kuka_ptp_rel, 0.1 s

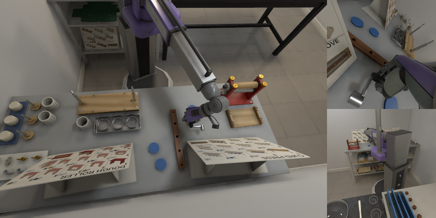R joints 1 85 280 -23 -99 114, 777 -86 911, 3 18 -98, -45 -88 -18, 16, tips 15 32 121, 24 62 123, 6 64 122, -8 28 66, -17 30 58. Torso joints 697. Base. Camera 949 -412 1705, -35 26 -90, 47 88 7

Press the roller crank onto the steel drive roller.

PTP_REL {A1 -0.27, A2 0.23, A3 -1.4, A4 1.34, A5 -0.16, A6 -5.72}
GRIP(1.7)
